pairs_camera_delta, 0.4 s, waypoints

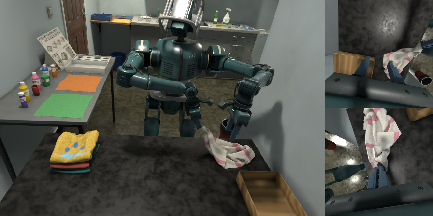R 187 86 1104, 27 81 51, -6 55 -83, 4. L 282 102 882, -15 85 51, -2 -52 85, 50. Base. Camera 1540, 8 -85 -52

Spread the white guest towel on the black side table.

R: position x=-1 y=-1 z=-1 rotation rx=+0.2 ry=-0.7 rz=-0.2 grip=-4 | L: position x=+0 y=+0 z=+0 | base forward=+0 left=+0 turn_left=+0.0
